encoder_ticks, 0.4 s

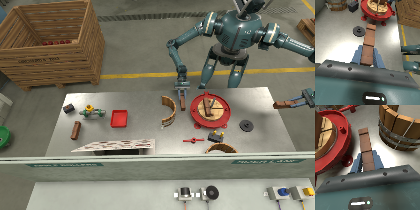R joints 46 50 -52 97 -130 46 18, 608 -221 60, 70 32 -63, 41 -91 -1, 30. L joints 65 81 -63 73 139 -78 101, 480 440 182, 34 -75 -57, -91 -41 0, 30. Torso joints 338. Base. Camera 1348 -44 1116, -49 -26 -84, -40 91 -5
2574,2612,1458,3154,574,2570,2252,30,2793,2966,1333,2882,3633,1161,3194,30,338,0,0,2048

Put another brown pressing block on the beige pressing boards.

2666,2600,1472,3211,599,2692,2296,0,2792,2967,1333,2882,3635,1162,3192,0,339,0,0,2048
